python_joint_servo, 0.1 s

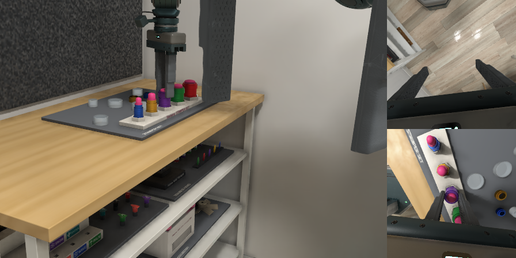R joints 122 27 115 114 73 44 -125, 272 -672 71, 0 1 -100, -3 -100 -1, 36. L joints 102 20 -89 69 -81 98 -129, 716 115 266, 0 0 -100, 0 100 0, 128. Torso joints 649. Base. Camera 951 310 341, -60 -74 -30, -79 62 3
right.servo_j([2.136, 0.478, 2.007, 1.987, 1.280, 0.771, -2.189])
right.gripper.move(0.036)
left.servo_j([1.786, 0.340, -1.560, 1.208, -1.411, 1.718, -2.260])
left.gripper.move(0.128)
torso.move(0.649)
base.move(0.000, 0.000, 0.000)

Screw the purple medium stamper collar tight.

right.servo_j([2.059, 0.449, 1.972, 1.988, 1.348, 0.861, -1.598])
right.gripper.move(0.000)
